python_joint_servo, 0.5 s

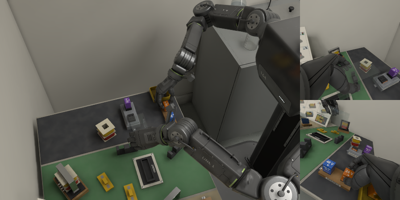R joints 26 65 -46 129 -142 55 -110, 445 -188 41, 1 36 -93, 100 -3 0, 16, tips 13 26 104, 20 55 105, 6 55 105, -8 34 52, -18 33 47. L joints 70 29 -70 93 54 -53 75, 604 -20 157, -2 -60 -80, -100 3 0, 48, tips 12 -9 104, 17 -69 105, 3 -69 105, -11 -69 102, -24 -69 91. Torso joints 730. Base. Camera 750 526 1048, -19 -59 -78, -95 32 -1
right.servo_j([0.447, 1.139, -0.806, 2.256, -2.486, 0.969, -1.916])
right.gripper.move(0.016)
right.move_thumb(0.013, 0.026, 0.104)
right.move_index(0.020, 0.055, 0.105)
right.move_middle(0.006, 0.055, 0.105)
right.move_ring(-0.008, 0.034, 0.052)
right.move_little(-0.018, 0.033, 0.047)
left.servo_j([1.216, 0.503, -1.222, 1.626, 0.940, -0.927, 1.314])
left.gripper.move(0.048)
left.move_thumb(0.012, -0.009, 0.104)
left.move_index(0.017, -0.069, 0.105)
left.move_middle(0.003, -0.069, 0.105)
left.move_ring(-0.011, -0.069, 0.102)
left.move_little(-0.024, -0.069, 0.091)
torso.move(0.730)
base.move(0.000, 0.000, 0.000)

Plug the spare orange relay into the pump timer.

right.servo_j([0.611, 1.114, -0.758, 2.257, -2.307, 1.108, -1.975])
right.gripper.move(0.002)
right.move_thumb(0.015, 0.049, 0.094)
right.move_index(0.018, 0.041, 0.100)
right.move_middle(0.005, 0.042, 0.099)
right.move_ring(-0.008, 0.034, 0.049)
right.move_little(-0.017, 0.033, 0.044)
left.servo_j([1.216, 0.503, -1.222, 1.625, 0.941, -0.927, 1.313])
left.gripper.move(0.033)
left.move_thumb(0.012, -0.049, 0.092)
left.move_index(0.017, -0.047, 0.100)
left.move_middle(0.003, -0.059, 0.103)
left.move_ring(-0.011, -0.065, 0.102)
left.move_little(-0.023, -0.066, 0.092)
